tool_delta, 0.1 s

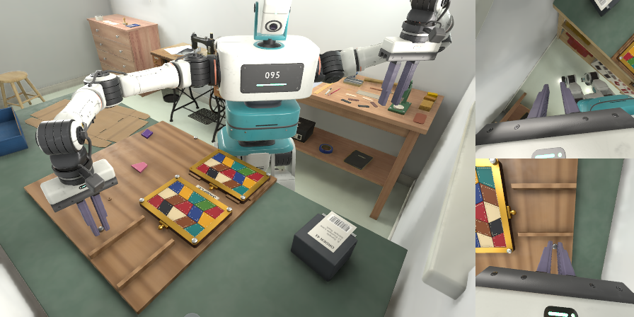R -321 544 428, -1 100 0, -74 -1 -68, 13. L 439 341 726, 0 100 0, -99 0 -13, 29. Base. Camera 602, 1 61 79, 100 -2 0

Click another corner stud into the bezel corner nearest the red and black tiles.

R486444491501500500487 L500500500 B500500500
